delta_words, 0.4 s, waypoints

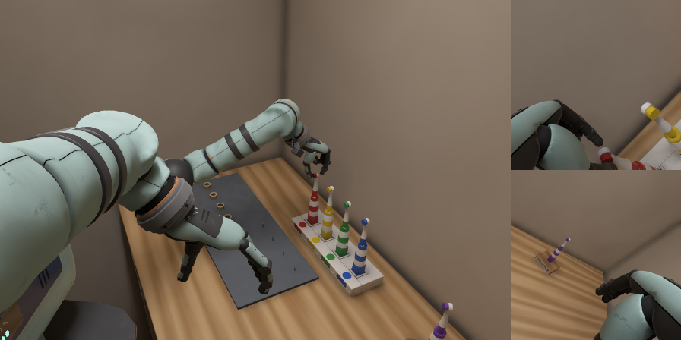R -46 381 350, 0 100 0, 99 0 -10, 81, tips 13 -10 103, 18 89 104, 3 90 105. L 151 589 897, 2 100 0, -91 2 -42, 14, tips 12 -21 104, 13 -57 105, 6 -38 55. Base. Camera 1586, -1 54 84, 100 2 0

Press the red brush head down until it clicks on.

R right 0 L up 6 tipright 1 close 1t501500500i500499500m500502507 B500500500
